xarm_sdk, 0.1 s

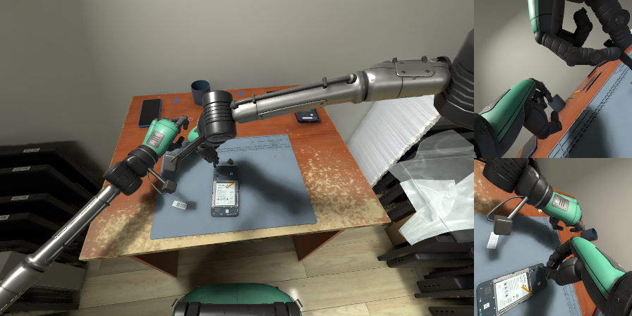R 459 68 843, 4 -22 -97, 71 69 -13, 1, tips 13 35 124, 21 50 123, 4 52 123, -9 33 67, -19 34 62. L 574 161 824, 74 -24 -63, -53 37 -76, 11, tips 17 -29 106, 18 -65 108, 7 -44 74, -10 -40 66, -21 -39 60. Base. Head 0 44. Camera 148 0 1259, 60 0 -80, 0 -100 0
right.set_servo_cartesian([459.1, 67.7, 843.5, -172.5, 10.8, 135.7])
right.set_gripper_position(4)
right.move_thumb(13.3, 35.3, 124.4)
right.move_index(21.0, 49.7, 122.7)
right.move_middle(4.1, 52.0, 123.0)
right.move_ring(-8.7, 32.8, 67.2)
right.move_little(-19.5, 33.8, 62.2)
left.set_servo_cartesian([574.1, 161.4, 824.5, -129.7, 8.2, -114.9])
left.set_gripper_position(94)
left.move_thumb(17.4, -28.6, 106.3)
left.move_index(17.8, -64.8, 107.8)
left.move_middle(6.5, -43.6, 74.0)
left.move_ring(-9.6, -40.0, 65.9)
left.move_little(-20.9, -39.2, 59.7)
base.move(0.0, 0.0, 0.0)
head.move(0.1, 43.9)

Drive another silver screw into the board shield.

right.set_servo_cartesian([459.8, 67.4, 842.5, -172.3, 11.1, 126.8])
right.set_gripper_position(0)
right.move_thumb(12.2, 38.4, 123.7)
right.move_index(20.9, 49.0, 122.6)
right.move_middle(4.4, 50.0, 122.5)
right.move_ring(-8.8, 32.0, 67.8)
right.move_little(-19.0, 33.4, 62.5)
left.set_gripper_position(99)
left.move_thumb(17.3, -28.0, 106.5)
left.move_index(18.0, -64.7, 107.8)
left.move_middle(6.5, -43.7, 74.2)
left.move_ring(-9.6, -40.0, 65.8)
left.move_little(-20.6, -39.3, 59.8)
base.move(0.0, 0.1, 0.0)
head.move(0.2, 43.9)
